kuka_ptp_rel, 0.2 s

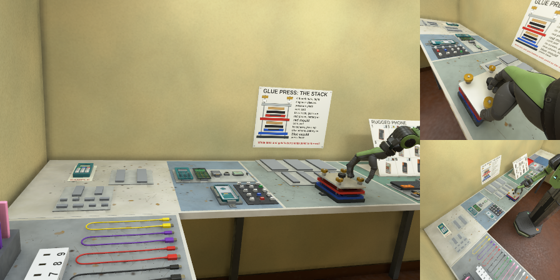R joints -40 29 124 -44 61, 303 -255 92, 17 26 -95, 87 -48 2, 52, tips 15 13 124, 21 80 126, 4 79 125, -12 80 121. Torso joints 825. Base. Camera 533 1052 478, 28 -93 -23, -95 -30 7

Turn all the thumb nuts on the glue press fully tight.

PTP_REL {A1 0.48, A2 -0.44, A3 0.24, A4 -1.30, A5 -2.18}
GRIP(55.7)
SET_thumb({thumb_x 0.0, thumb_y -2.5, thumb_z 0.0})
SET_index({index_x 0.0, index_y 2.5, index_z -0.5})
SET_middle({middle_x 0.2, middle_y 2.3, middle_z -0.5})
SET_ring({ring_x 0.1, ring_y 3.1, ring_z -0.1})
